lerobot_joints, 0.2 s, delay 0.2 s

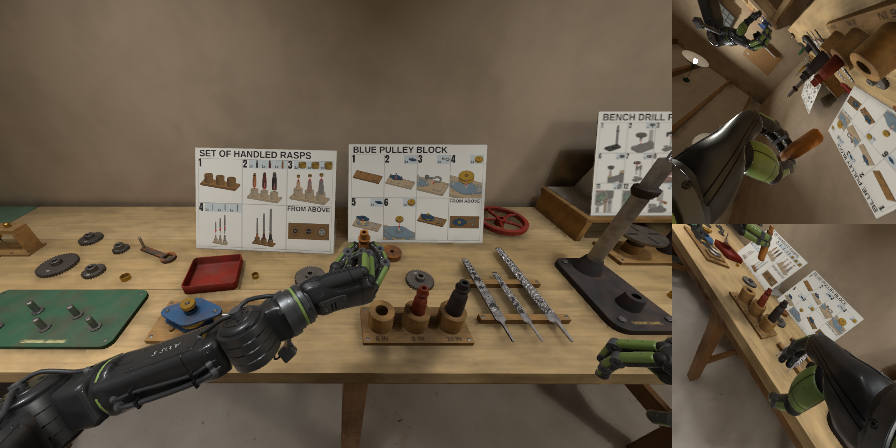R joints -20 38 67 127 94 -98 -29, 270 -420 117, 22 12 -97, 84 48 25, 48, tips 15 16 124, 24 78 125, 6 79 125, -10 41 65, -21 39 60. L joints 49 34 -65 128 -9 -25 -29, 457 -57 222, 93 -33 17, 34 94 -3, 16, tips 15 -30 124, 23 -63 125, 6 -60 126, -10 -43 56, -22 -42 51. Torso joints 332. Base. Camera 109 -3 518, 82 -1 -57, -2 -100 0
{"right_j1.pos": -20.0, "right_j2.pos": 38.1, "right_j3.pos": 66.9, "right_j4.pos": 127.4, "right_j5.pos": 93.5, "right_j6.pos": -98.1, "right_j7.pos": -28.9, "right_grip.pos": 50, "right_thumb_x.pos": 15.2, "right_thumb_y.pos": 15.8, "right_thumb_z.pos": 124.2, "right_index_x.pos": 23.6, "right_index_y.pos": 78.4, "right_index_z.pos": 125.3, "right_middle_x.pos": 6.2, "right_middle_y.pos": 78.6, "right_middle_z.pos": 125.4, "right_ring_x.pos": -9.7, "right_ring_y.pos": 40.7, "right_ring_z.pos": 65.4, "right_little_x.pos": -21.5, "right_little_y.pos": 39.2, "right_little_z.pos": 59.8, "left_j1.pos": 49.0, "left_j2.pos": 34.5, "left_j3.pos": -65.3, "left_j4.pos": 128.0, "left_j5.pos": -8.9, "left_j6.pos": -25.4, "left_j7.pos": -28.9, "left_grip.pos": 17, "left_thumb_x.pos": 15.2, "left_thumb_y.pos": -30.4, "left_thumb_z.pos": 124.2, "left_index_x.pos": 23.2, "left_index_y.pos": -62.5, "left_index_z.pos": 125.1, "left_middle_x.pos": 6.2, "left_middle_y.pos": -60.5, "left_middle_z.pos": 125.5, "left_ring_x.pos": -10.0, "left_ring_y.pos": -43.2, "left_ring_z.pos": 55.6, "left_little_x.pos": -22.0, "left_little_y.pos": -42.2, "left_little_z.pos": 50.8, "t1.pos": 331.7, "forward.pos": 0.0, "left.pos": 0.0, "turn_left.pos": 0.0}

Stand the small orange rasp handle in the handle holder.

{"right_j1.pos": -20.0, "right_j2.pos": 38.1, "right_j3.pos": 66.9, "right_j4.pos": 127.3, "right_j5.pos": 93.5, "right_j6.pos": -98.1, "right_j7.pos": -29.0, "right_grip.pos": 50, "right_thumb_x.pos": 15.3, "right_thumb_y.pos": 15.6, "right_thumb_z.pos": 124.2, "right_index_x.pos": 23.6, "right_index_y.pos": 78.5, "right_index_z.pos": 125.2, "right_middle_x.pos": 6.1, "right_middle_y.pos": 78.6, "right_middle_z.pos": 125.4, "right_ring_x.pos": -9.8, "right_ring_y.pos": 40.8, "right_ring_z.pos": 65.2, "right_little_x.pos": -20.8, "right_little_y.pos": 39.0, "right_little_z.pos": 59.3, "left_j1.pos": 38.6, "left_j2.pos": 23.8, "left_j3.pos": -66.9, "left_j4.pos": 125.9, "left_j5.pos": -19.4, "left_j6.pos": -37.5, "left_j7.pos": -32.6, "left_grip.pos": 1, "left_thumb_x.pos": 17.0, "left_thumb_y.pos": -47.3, "left_thumb_z.pos": 118.8, "left_index_x.pos": 21.7, "left_index_y.pos": -52.8, "left_index_z.pos": 121.7, "left_middle_x.pos": 6.1, "left_middle_y.pos": -51.8, "left_middle_z.pos": 122.3, "left_ring_x.pos": -10.1, "left_ring_y.pos": -43.4, "left_ring_z.pos": 55.4, "left_little_x.pos": -21.7, "left_little_y.pos": -42.2, "left_little_z.pos": 50.9, "t1.pos": 331.6, "forward.pos": -0.1, "left.pos": -0.1, "turn_left.pos": 0.0}
